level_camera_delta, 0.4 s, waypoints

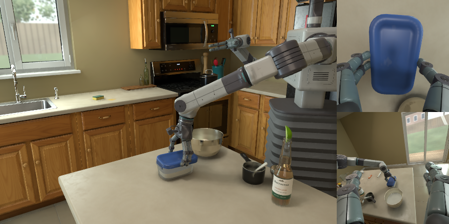R 293 36 1442, -67 8 -74, -72 17 67, 126, tips 0 -75 146, 12 74 147, -12 74 147. L 32 472 989, -21 98 -2, -50 -9 86, 92, tips 0 58 146, 12 -51 147, -12 -51 147. Camera 553, 0 27 96, 100 2 0

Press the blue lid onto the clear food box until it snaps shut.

R500500499500500500500 L488502503500500499485t500478500i500518499m500517500
